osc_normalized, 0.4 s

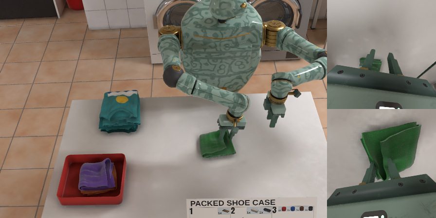R 522 -1 37, 4 -24 -97, 17 -96 24, 32. L 547 179 163, 1 -9 -100, 100 9 0, 36. Base. Camera 1751 -129 1455, -70 -8 -71, -3 100 -8

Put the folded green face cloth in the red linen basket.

[-0.003, 0.020, 0.102, 0.031, 0.007, -0.001, 0.17, 0.000, 0.000, 0.000, 0.000, 0.000, 0.000, 0.35, 0.000, 0.000, 0.000]
